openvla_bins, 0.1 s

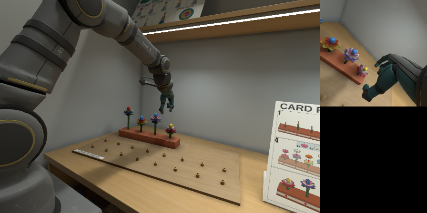R 27 24 711, -7 98 17, 53 -11 84, 39, tips 13 4 96, 12 75 98, 6 37 62. Base. Camera 314, 5 -99 -16

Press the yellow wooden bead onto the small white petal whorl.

119 125 113 128 128 128 128 128 128 128 128 128 128 128 128 128 128 128 128
